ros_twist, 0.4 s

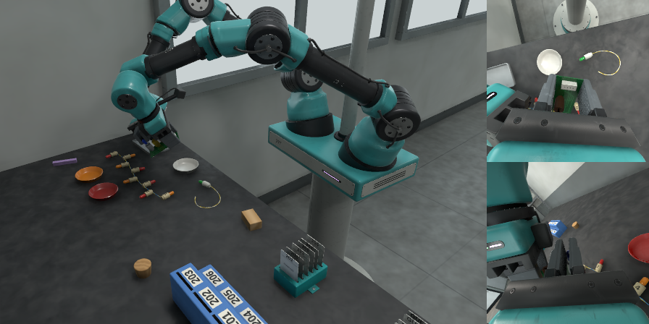R 684 -126 170, 52 86 -4, 74 -47 -48, 9. L 611 -86 164, -54 -1 -84, 25 95 -17, 39. Camera 995 898 693, -47 -72 -51, -84 54 0

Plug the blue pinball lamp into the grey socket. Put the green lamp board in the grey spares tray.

right_twist: {linear: {x: -0.005, y: 0.002, z: -0.009}, angular: {x: -0.02, y: -0.08, z: 0.05}}
right_gripper: {position: 0.006}
left_twist: {linear: {x: 0.000, y: 0.000, z: 0.000}, angular: {x: 0.00, y: 0.00, z: 0.00}}
left_gripper: {position: 0.029}
